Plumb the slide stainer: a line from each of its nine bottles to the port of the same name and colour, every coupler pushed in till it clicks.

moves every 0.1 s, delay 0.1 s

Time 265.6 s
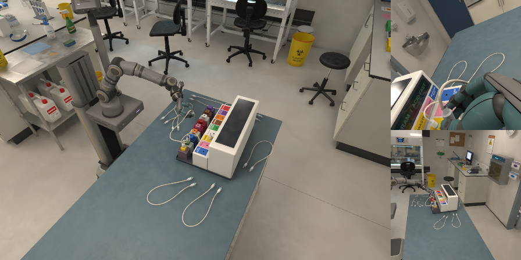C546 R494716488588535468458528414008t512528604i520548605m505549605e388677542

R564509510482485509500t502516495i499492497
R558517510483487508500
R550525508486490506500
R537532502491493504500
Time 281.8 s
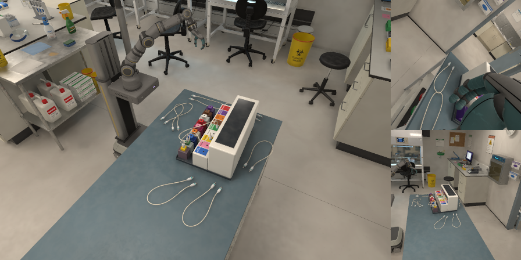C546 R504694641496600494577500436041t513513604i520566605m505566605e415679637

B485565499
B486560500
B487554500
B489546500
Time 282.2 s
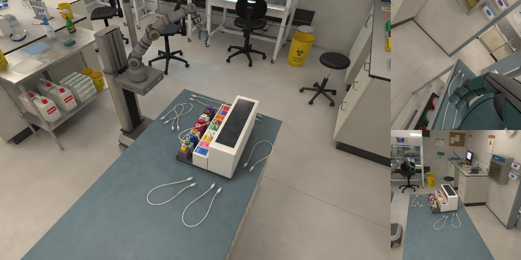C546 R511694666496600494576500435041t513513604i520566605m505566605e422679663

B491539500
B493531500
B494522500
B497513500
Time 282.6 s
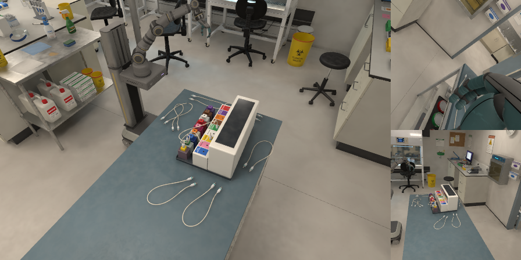C546 R515694682496600494576500435041t513513604i520566605m505566605e426679679

B499505499
B500505495
B500509488
B500516480
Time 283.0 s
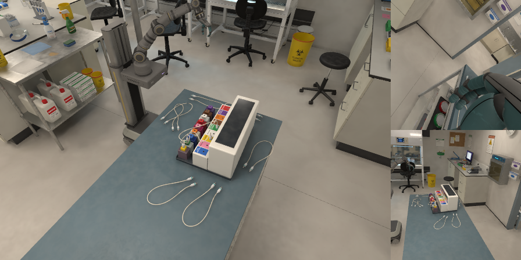C546 R516694685496600494576500435041t513513604i520566605m505566605e427679682

B501522473
B501529465
B501535458
B501540451
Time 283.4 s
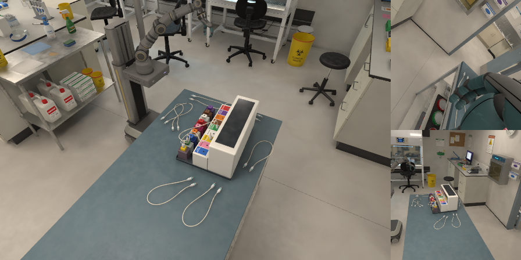C546 R520694682495600495572500430041t513513604i520566605m505566605e432679686

B502545445
B503550439
B504555433
B504559428
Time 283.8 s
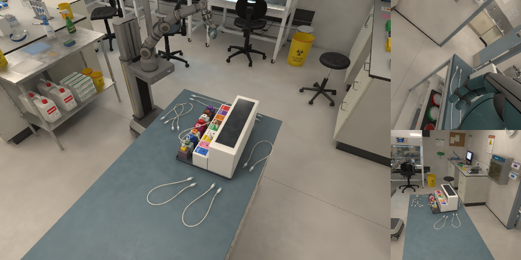C546 R527694676495600495562500422041t513513604i520566605m505566605e441679692

B504563424
B505566420
B506569416
B506571412
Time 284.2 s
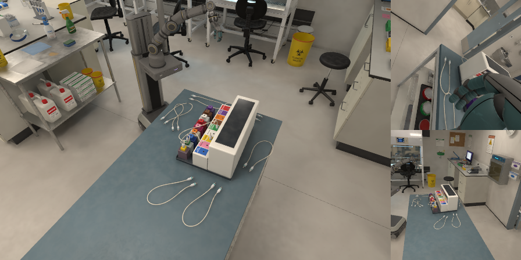C546 R537694664494600497543500410041t513513604i520566605m505566605e455679698

B506573410
B506574409
B506575408
B506576407
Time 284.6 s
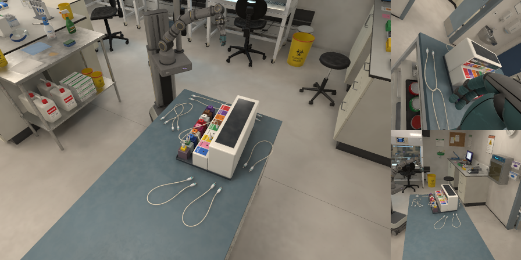C546 R544694648493600498520500402041t513513604i520566605m505566605e473679701

B507576407
B507575408
B506573410
B505572412
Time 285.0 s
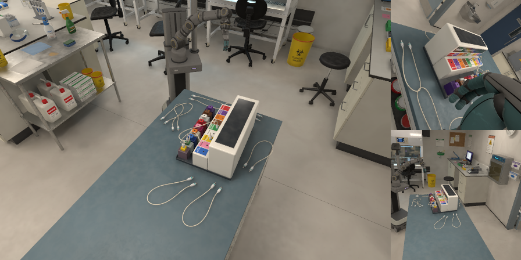C546 R547694630493600500494500400041t513513604i520566605m505566605e491679699

B505570415
B505567418
B505563422
B504560426
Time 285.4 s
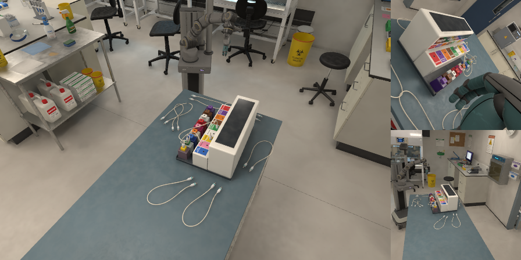C546 R546694615493600502473500404041t513513604i520566605m505566605e508679693

B504556431
B503552437
B503547443
B502542449
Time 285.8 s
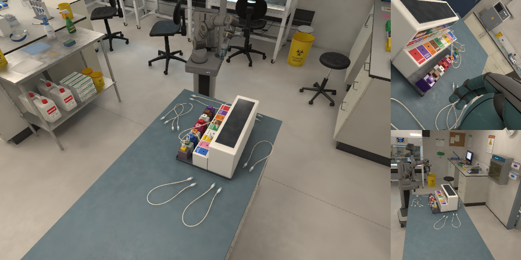C546 R542694600494600503453500412041t513513604i520566605m505566605e520679686

B502536455
B501530463
B501524470
B500518478
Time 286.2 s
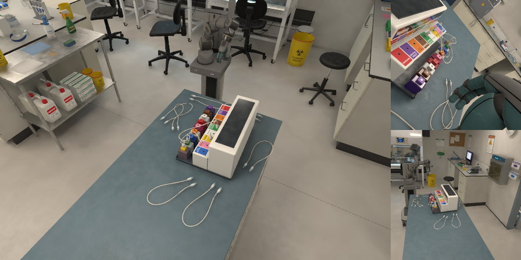C546 R538694592494600504443500418041t513513604i520566605m505566605e527679680

B500512485
B500506493
B500504498
B500507500
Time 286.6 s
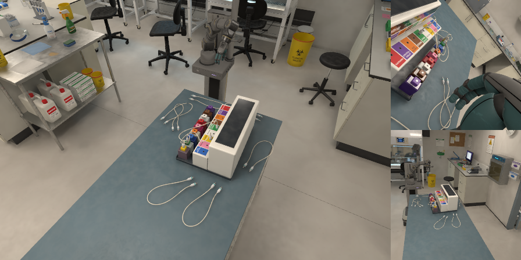C546 R536694589494600504438500421041t513513604i520566605m505566605e529679677

B500514500
B500521500
B500527500
B500533500
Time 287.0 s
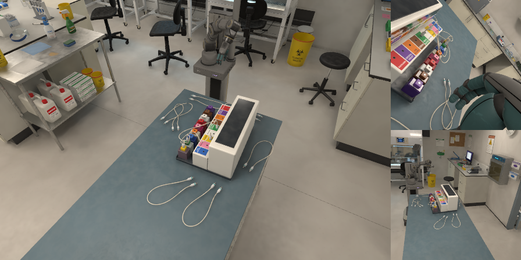C546 R538694587494600504438500421041t513513604i520566605m505566605e534679675

B500539500
B500545501
B500550501
B500556500
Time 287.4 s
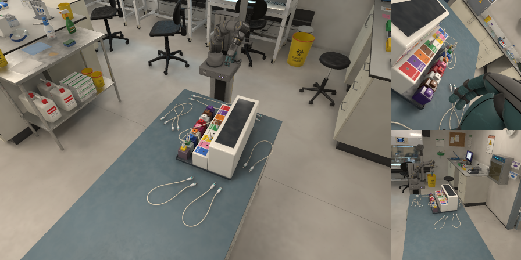C546 R551694581494600504438500421041t513513604i520566605m505566605e547679668

B500560500
B500565500
B500568501
B500572500
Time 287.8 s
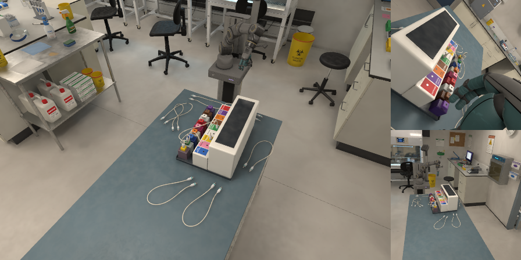C546 R574694569494600504438500421041t513513604i520566605m505566605e568679658

B500574500
B500577500
B500579501
B500581501
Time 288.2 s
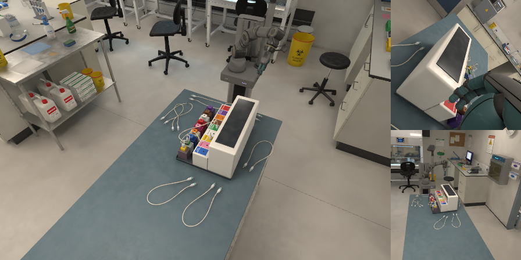C546 R600694556494600504438500421041t513513604i520566605m505566605e593679644

B500581500
B500581500
B500581500
B500580501
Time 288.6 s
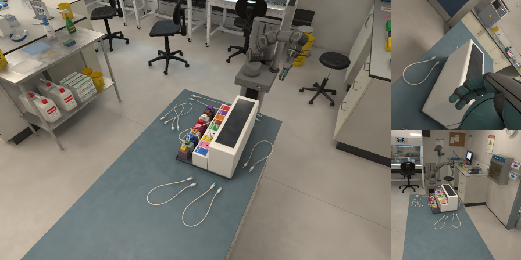C546 R625694543494600504438500421041t513513604i520566605m505566605e622679630

B500579500
B500576500
B500574500
B500571501
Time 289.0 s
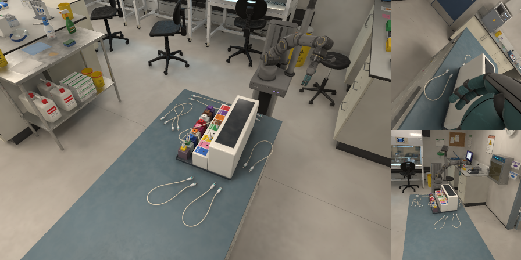C546 R653694528494600504438500421041t513513604i520566605m505566605e650679615

B500568501
B500564500
B500559500
B500555500
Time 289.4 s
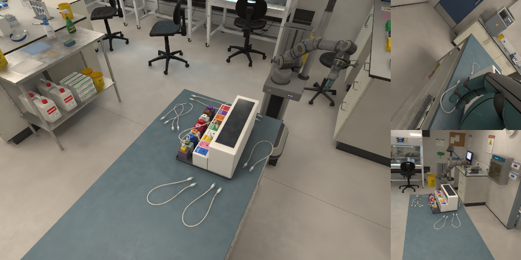C546 R681694514494600504439500421041t513513604i520566605m505566605e674679603

B499549501
B499544500
B500538500
B501532500
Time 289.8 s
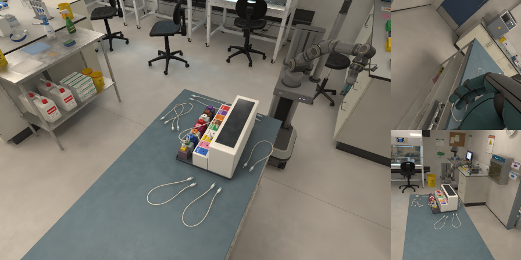C546 R699694505494600504439500421041t513513604i520566605m505566605e692679594

B500526500
B500519500
B500513500
B500506500
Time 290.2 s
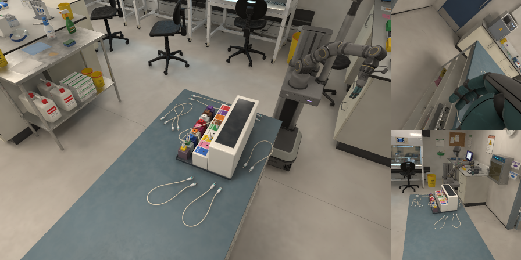C546 R709694500494600504439500421041t513513604i520566605m505566605e702679589

B500504498
B500506492
B500512485
B500518477
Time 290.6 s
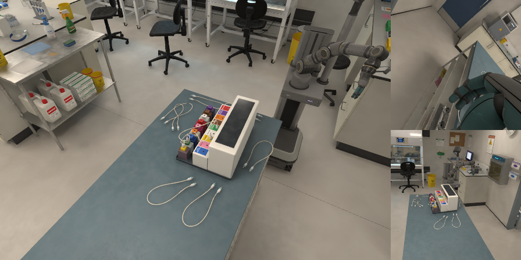C546 R709694499494600504438500421041t513513604i520566605m505566605e704679588

B501523471
B501528463
B501534457
B501539450
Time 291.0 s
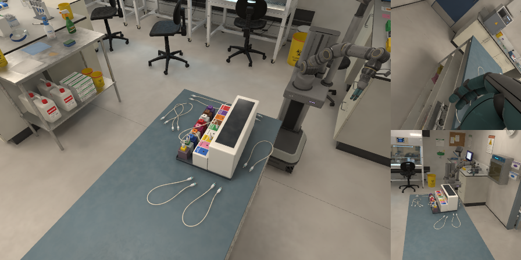C546 R707694496495600504433500425041t513513604i520566605m505566605e707679584

B502544444
B503548438
B504552433
B504556428
